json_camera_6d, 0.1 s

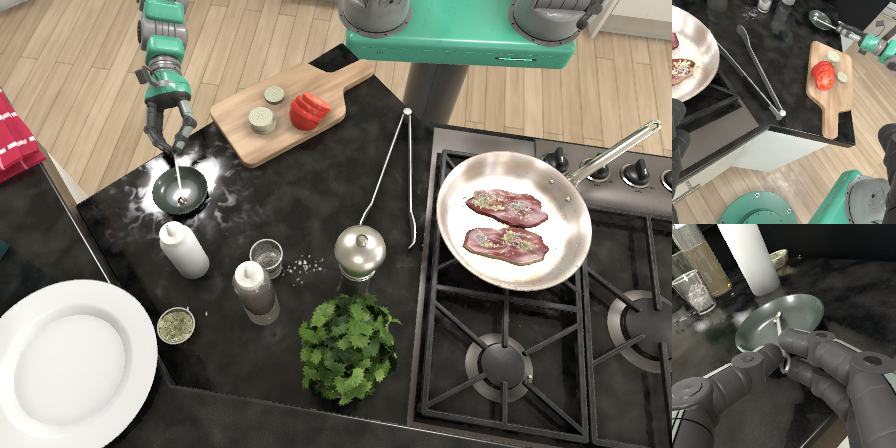R -314 -149 949, 15 97 -19, -95 19 23, 0, tips 0 -10 145, 12 5 145, -12 8 146. L 345 -376 766, -73 56 39, -61 -80 0, 126, tips 0 75 145, 12 -74 147, -12 -74 147. Camera 1756, 2 -42 -91
{"right": {"position": [-0.314, -0.149, 0.949], "rotation": [-0.264, -0.147, -0.953, -0.954, 0.189, 0.234], "gripper": 0.000, "thumb": [0.000, -0.010, 0.145], "index": [0.012, 0.005, 0.145], "middle": [-0.012, 0.008, 0.146]}, "left": {"position": [0.345, -0.376, 0.766], "rotation": [-0.309, 0.238, -0.921, -0.606, -0.795, -0.002], "gripper": 0.126, "thumb": [0.000, 0.075, 0.145], "index": [0.012, -0.074, 0.147], "middle": [-0.012, -0.074, 0.147]}}

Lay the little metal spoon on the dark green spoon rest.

{"right": {"position": [-0.315, -0.151, 0.950], "rotation": [-0.264, -0.147, -0.953, -0.954, 0.189, 0.234], "gripper": 0.033, "thumb": [0.000, -0.028, 0.146], "index": [0.012, 0.026, 0.147], "middle": [-0.012, 0.028, 0.146]}, "left": {"position": [0.345, -0.376, 0.766], "rotation": [-0.309, 0.238, -0.921, -0.606, -0.795, -0.002], "gripper": 0.126, "thumb": [0.000, 0.075, 0.145], "index": [0.012, -0.074, 0.147], "middle": [-0.012, -0.074, 0.147]}}
